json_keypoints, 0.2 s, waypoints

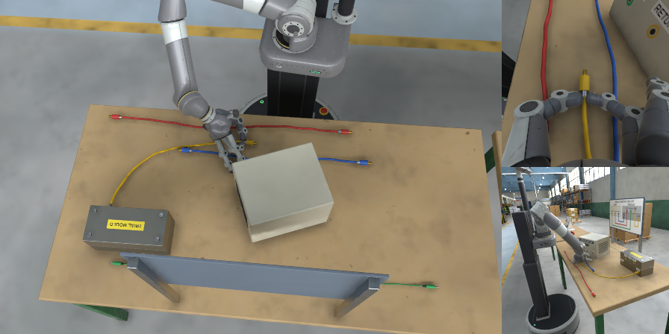R 360 -127 863, 8 67 -74, 99 3 14, 3, tips 0 -16 158, 30 110 168, 0 10 161, -30 115 165. Base. Camera 1115 97 2408, -39 -11 -91, -19 98 -3
{"arm": {"points": [350.8, -207.0, 951.2, 348.7, -126.9, 861.1, 371.8, -126.1, 864.2], "thumb": [0.0, -16.2, 158.2], "index": [30.3, 110.1, 168.4], "middle": [0.0, 10.4, 160.8], "ring": [-30.3, 115.1, 164.9]}, "base": [0.0, 0.0, 0.000]}

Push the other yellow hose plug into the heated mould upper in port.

{"arm": {"points": [358.8, -216.8, 990.8, 358.5, -136.9, 900.7, 378.3, -136.4, 903.3], "thumb": [0.0, -8.6, 153.7], "index": [30.3, 103.0, 172.3], "middle": [0.0, -2.1, 153.3], "ring": [-30.3, 108.1, 169.6]}, "base": [-0.1, 0.0, 0.000]}
